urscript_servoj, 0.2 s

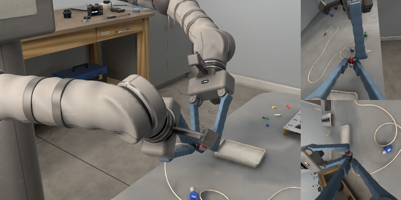R joints 62 9 -43 41 -117 97 151, 676 5 897, -7 78 -62, 24 -59 -77, 3. L joints 76 30 -93 70 -76 40 -88, 704 36 890, 32 -69 -65, -91 -2 -42, 16. Camera 973 -525 1251, -55 74 -39, 80 59 0
servoj([1.0779, 0.1621, -0.7586, 0.7210, -2.0493, 1.6852, 2.6298]) # right
rq_move(249) # right
servoj([1.3231, 0.5254, -1.6146, 1.2252, -1.3246, 0.7013, -1.5433]) # left
rq_move(221) # left

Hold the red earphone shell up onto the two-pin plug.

servoj([1.0880, 0.1525, -0.7587, 0.6977, -2.0483, 1.6818, 2.6216]) # right
rq_move(255) # right
servoj([1.3222, 0.5255, -1.6151, 1.2280, -1.3235, 0.7044, -1.5469]) # left
rq_move(255) # left
